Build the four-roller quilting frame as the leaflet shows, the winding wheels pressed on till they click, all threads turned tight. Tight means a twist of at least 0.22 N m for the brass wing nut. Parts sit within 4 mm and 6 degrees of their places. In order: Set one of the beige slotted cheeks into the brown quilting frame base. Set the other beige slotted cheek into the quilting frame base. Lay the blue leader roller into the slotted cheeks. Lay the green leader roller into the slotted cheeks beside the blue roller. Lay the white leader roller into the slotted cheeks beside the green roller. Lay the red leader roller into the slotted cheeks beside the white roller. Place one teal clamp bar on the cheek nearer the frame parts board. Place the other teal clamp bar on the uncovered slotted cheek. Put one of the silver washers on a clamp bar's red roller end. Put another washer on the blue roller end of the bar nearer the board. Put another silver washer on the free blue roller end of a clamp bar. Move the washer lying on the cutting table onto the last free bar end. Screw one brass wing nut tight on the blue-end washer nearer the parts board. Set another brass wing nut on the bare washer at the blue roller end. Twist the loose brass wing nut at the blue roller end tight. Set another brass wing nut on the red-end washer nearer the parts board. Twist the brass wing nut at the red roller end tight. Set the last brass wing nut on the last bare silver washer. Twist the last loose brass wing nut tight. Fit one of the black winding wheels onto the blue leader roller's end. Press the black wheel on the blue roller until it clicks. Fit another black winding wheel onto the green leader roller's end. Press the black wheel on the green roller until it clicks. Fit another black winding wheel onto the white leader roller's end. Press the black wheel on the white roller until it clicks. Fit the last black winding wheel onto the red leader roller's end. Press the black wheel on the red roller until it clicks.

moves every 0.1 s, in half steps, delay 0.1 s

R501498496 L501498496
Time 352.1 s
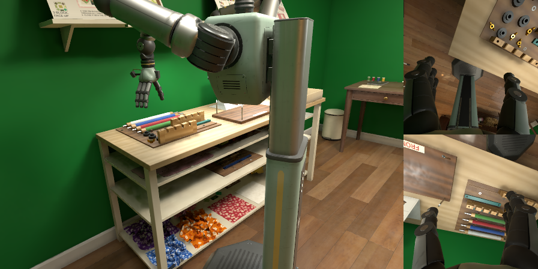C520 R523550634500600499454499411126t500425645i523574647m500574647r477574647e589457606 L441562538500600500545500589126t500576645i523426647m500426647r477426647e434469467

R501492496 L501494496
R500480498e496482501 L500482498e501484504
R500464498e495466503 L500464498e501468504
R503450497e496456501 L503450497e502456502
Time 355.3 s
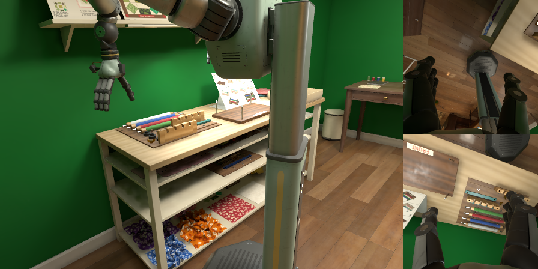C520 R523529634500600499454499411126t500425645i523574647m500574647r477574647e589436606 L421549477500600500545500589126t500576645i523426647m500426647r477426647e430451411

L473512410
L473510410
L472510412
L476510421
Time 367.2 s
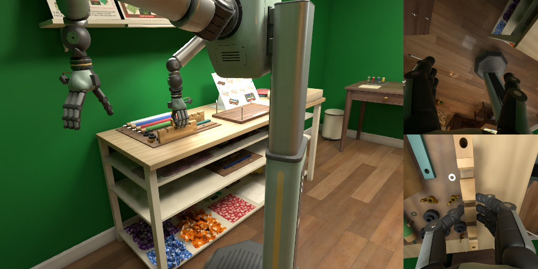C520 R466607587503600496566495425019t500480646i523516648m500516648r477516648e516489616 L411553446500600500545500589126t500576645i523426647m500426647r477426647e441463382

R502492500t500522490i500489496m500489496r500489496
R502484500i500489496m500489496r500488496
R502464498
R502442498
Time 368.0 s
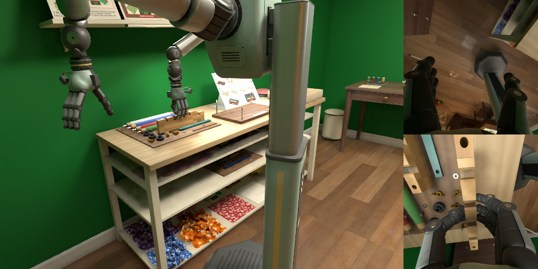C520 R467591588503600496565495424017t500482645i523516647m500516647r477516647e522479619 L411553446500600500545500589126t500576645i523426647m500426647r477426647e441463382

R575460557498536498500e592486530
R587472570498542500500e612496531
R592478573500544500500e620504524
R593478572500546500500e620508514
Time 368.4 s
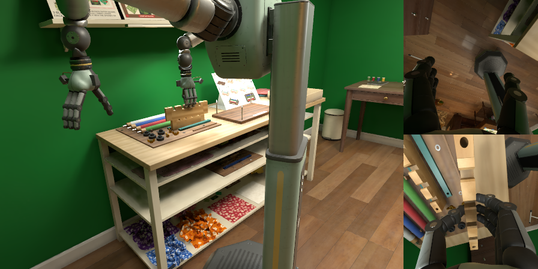C520 R481581600502600495543495410017t500482645i523516647m500516647r477516647e542475625 L411553446500600500545500589126t500576645i523426647m500426647r477426647e441463382

R593476572500546500500
R593476572500546498500
R593480572500544498500
R591484571500544500500
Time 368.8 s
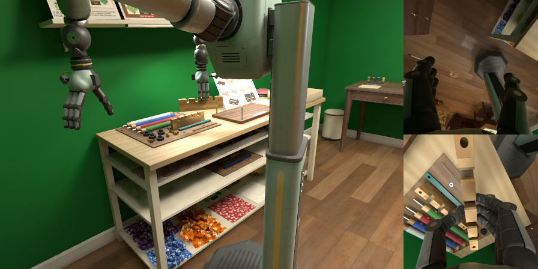C520 R501577616500600494510494401017t500482645i523516647m500516647r477516647e570479627 L412553446500600500545500589126t500576645i523426647m500426647r477426647e441463382

R592488573500546500500
R593492572500546498500
R593494570500544498500
R595494572502546498500e566520471
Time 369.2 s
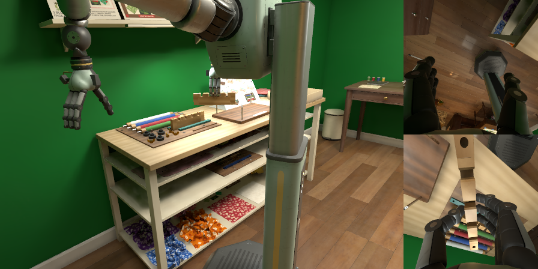C520 R521575632498600494476494403017t500482645i523516647m500516647r477516647e592487621 L412553447500600500545500589126t500576645i523426647m500426647r477426647e441463382

R593494572502544498500e555504473
R595494572502544498500e546494475
R589494569500544500500t500520492e535492481
R582492563500542500500e526488485
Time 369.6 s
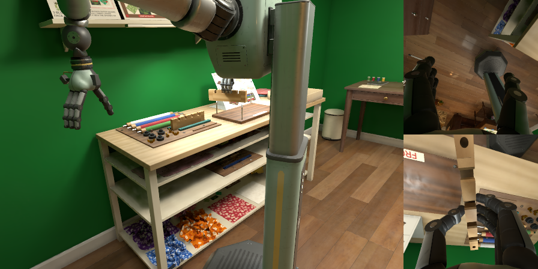C520 R541574647497600495446494416017t500482645i523516647m500516647r477516647e605489615 L412553447500600500545500589126t500576645i523426647m500426647r477426647e441463382

R560494546502530498500e514486493
R541496529502518498500e508486493
R518500512502508500500e504488499
R505504503e500494502
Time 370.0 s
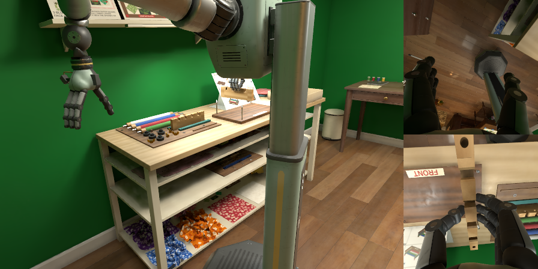C520 R555574658496600496427494432017t500482645i523516647m500516647r477516647e609486612 L412553447500600500545500589126t500576645i523426647m500426647r477426647e441463382

Re498496502
Rt500519492r500489496
hold
Rt500518492i500490496
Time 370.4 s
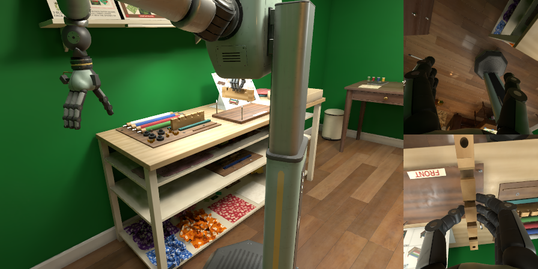C520 R555575659495600496427494432017t500482645i523516647m500516647r477516647e609485612 L412553447500600500545500589126t500576645i523426647m500426647r477426647e441463382

hold
hold
R499496496
R497496493
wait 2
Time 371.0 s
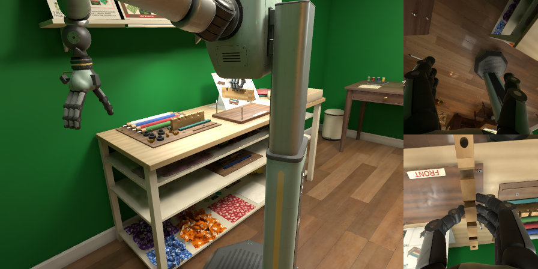C520 R555575659495600496427494432017t500482645i523516647m500516647r477516647e609485612 L412553447500600500545500589126t500576645i523426647m500426647r477426647e441463382

hold
R492496498
R480498500
R463502500502500500500
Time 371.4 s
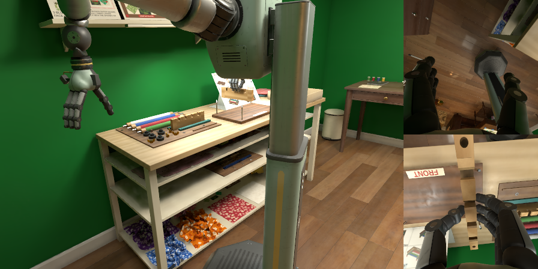C520 R554575659495600496427494432017t500482645i523516647m500516647r477516647e609485612 L412553447500600500545500589126t500576645i523426647m500426647r477426647e441463382

R452504502502500502500
R453508500502500502500
R461510500502500502500
R478508499
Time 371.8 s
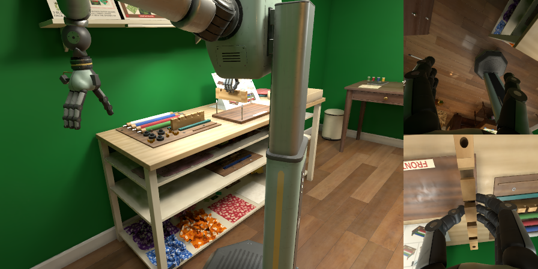C520 R544577660494600497427494432017t500482645i523516647m500516647r477516647e603486616 L411553447500600500545500589126t500576645i523426647m500426647r477426647e441463382

R493504496
hold
hold
R500496498
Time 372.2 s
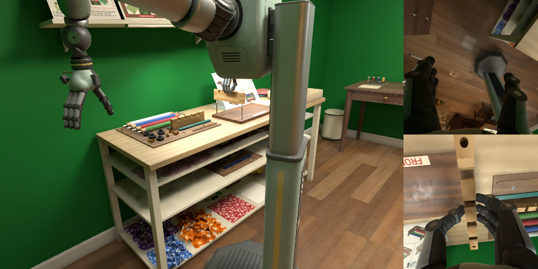C520 R542579659494600497427494432017t500482645i523516647m500516647r477516647e601486617 L412553447500600500545500589126t500576645i523426647m500426647r477426647e441463382

hold
R500498498
R500502498
R501506496
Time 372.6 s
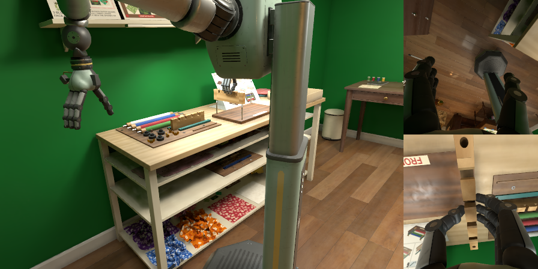C520 R542579660494600497427494432017t500482645i523516647m500516647r477516647e601486617 L412553447500600500545500589126t500576645i523426647m500426647r477426647e441463382

R503506497
R503506497502500500500
R501506494504500501500
R500504490506500499500
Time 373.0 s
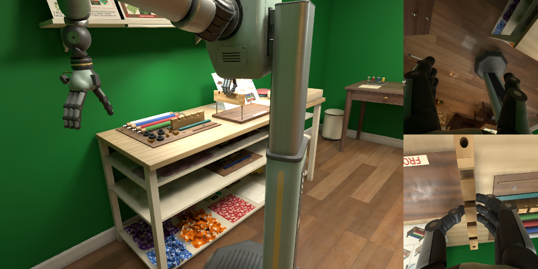C520 R542581660494600498427494432017t500482645i523516647m500516647r477516647e601486617 L412553447500600500545500589126t500576645i523426647m500426647r477426647e441463382

R500504490506500499500
R500506492506500501500
R501508494
R503508497
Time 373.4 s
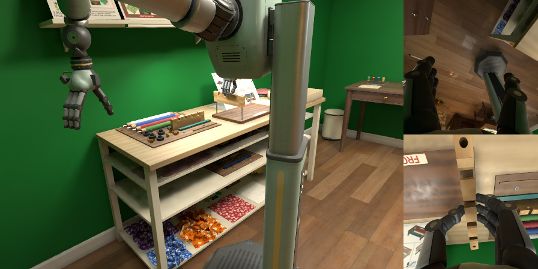C520 R542583658494600502427497432017t500482645i523516647m500516647r477516647e603486616 L412553447500600500545500589126t500576645i523426647m500426647r477426647e441463382

R501508496
R501508496
R502508498498500500500t500519492r500488495
R502508498
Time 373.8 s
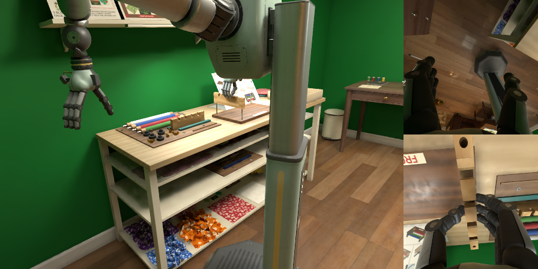C520 R542586659494600502427497432017t500482645i523516646m500516647r477516647e602486616 L412553447500600500545500589126t500576645i523426647m500426647r477426647e441463382

hold
hold
hold
R502502498498500502500
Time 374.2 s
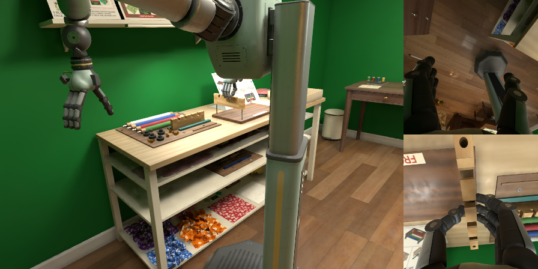C520 R542587659494600501427496432017t500482645i523516646m500516647r477516647e601486617 L412553447500600500545500589126t500576645i523426647m500426647r477426647e441463382

R502512500
R502526502496500499500
R502536502496500499500
R500544502
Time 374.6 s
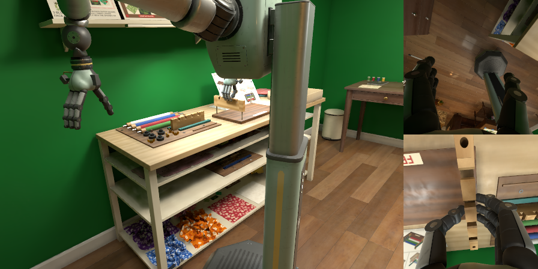C520 R542591659494600498427495432017t500482645i523516647m500516647r477516647e599487618 L412553447500600500545500589126t500576645i523426647m500426647r477426647e441463382

R500548500
R500542498
R502534498
R500522498
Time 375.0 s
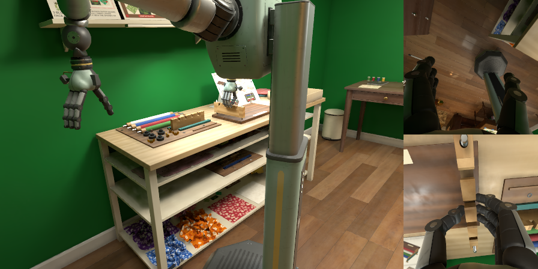C520 R542602660494600498427494432017t500482645i523516647m500516647r477516647e595489620 L412553447500600500545500589126t500576645i523426647m500426647r477426647e441463382

R500510498
hold
hold
R500498498t500515495i500492498m500491497r500491497
Rt500505498i500497499m500497499r500497499
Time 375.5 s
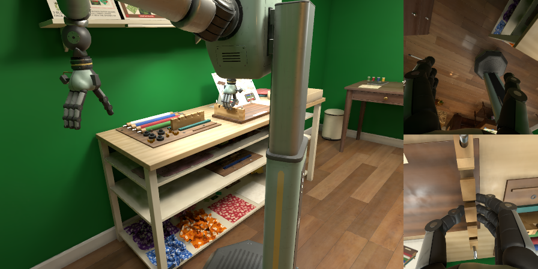C520 R542604660494600498427494432018t500481645i523516647m500516647r477516647e593489621 L412553447500600500545500589126t500576645i523426647m500426647r477426647e441463382

Rt500499500i500501500m500501500r500501500
R500500498
Ri500501500m500501500r500501500
R502498498t500499500i500501500m500501500r500501500
R502490498t500497500i500503500m500503500r500503500
R500476498t500494500i500506500m500506500r500506500
R499452496500498500500
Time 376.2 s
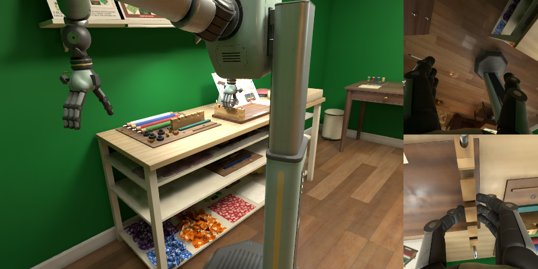C520 R542604660494600498427494432022t500479645i523519647m500519647r477519647e594489621 L412553447500600500545500589126t500576645i523426647m500426647r477426647e441463382

R493432494500494500500t500498500i500503500m500503500r500503500
R474432488500480500500
R451444481498466500500
R424466473498450498500
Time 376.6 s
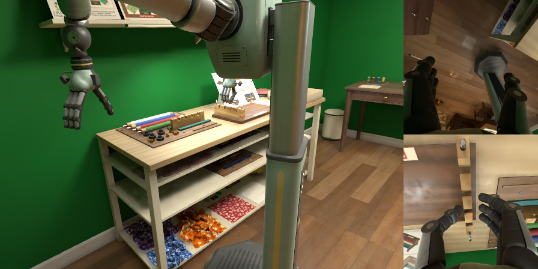C520 R539592659494600498432494427030t500475645i523523647m500523647r477523647e597487619 L412553447500600500545500589126t500576645i523426647m500426647r477426647e441463382

R405488467500438498500
R397498465500432498500
R398500463500430498500
R399500464500430498500
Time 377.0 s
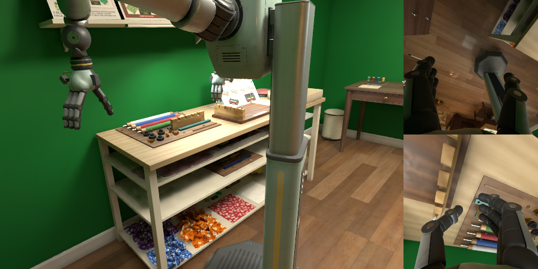C520 R520588652497600495469494405030t500475645i523523647m500523647r477523647e584489624 L411553447500600500545500589126t500576645i523426647m500426647r477426647e441463383

R401502464500430498500e403508514
R399510464500432500500e398506508
R398518463502430500500
R405526465502434498500
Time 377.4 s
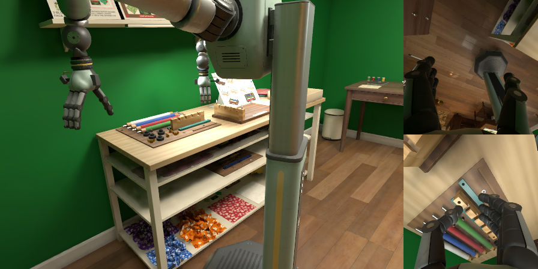C520 R498589645501600494521494403030t500475645i523523647m500523647r477523647e563492627 L412553447500600500545500589126t500576645i523426647m500426647r477426647e441463382

R411528468502440500500
R434522475502454500500
R459512483502470500500
R481508492500484500500
